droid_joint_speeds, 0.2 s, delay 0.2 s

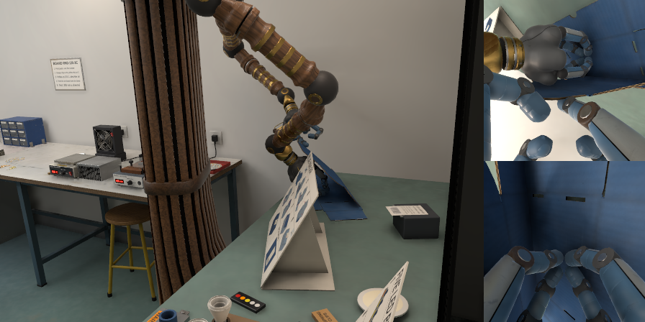R joints -4 53 -133 90 6 -82 -5, 449 130 26, 68 8 -73, -60 64 -48, 11, tips 0 -16 179, 15 0 179, 0 15 178, -16 0 179. L joints 98 73 -143 122 96 -21 -67, 386 234 199, 29 -71 -64, -24 59 -77, 15, tips 0 0 178, 34 0 132, 0 -35 132, -34 0 132. Torso joints 596. Base. Camera 308 -1533 629, -11 96 -27, 99 10 -5

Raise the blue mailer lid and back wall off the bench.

[0.00, 0.00, 0.00, 0.00, 0.00, -0.01, 0.00, 0.82, 0.000, 0.000, 0.000, 0.000, 0.000, 0.000, 0.000, 0.000, 0.000, 0.000, 0.000, 0.000, -0.28, -0.01, 0.44, -0.21, 0.27, -0.22, 0.08, 0.90, 0.000, -0.005, -0.002, 0.000, 0.000, 0.000, 0.000, 0.000, 0.000, 0.000, 0.000, 0.000, 0.001, 0.000, 0.000, 0.00]
